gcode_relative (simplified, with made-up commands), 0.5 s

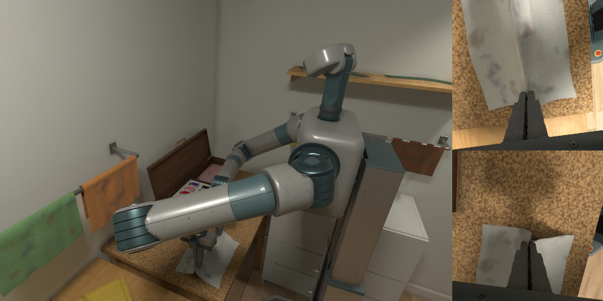R 405 -8 51, 0 1 -100, -100 6 0, 2. L 416 183 51, 0 0 -100, -100 6 0, 2. Base. Camera 104 838 910, 29 -85 -44, -94 -34 4

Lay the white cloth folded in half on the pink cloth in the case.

T1 G91 G1 X0.5 Y0.0 Z63.8 A0.0 B0.0 C0.0 S0.0
T2 G91 G1 X-0.4 Y-0.3 Z63.5 A0.0 B0.0 C0.0 S1.2
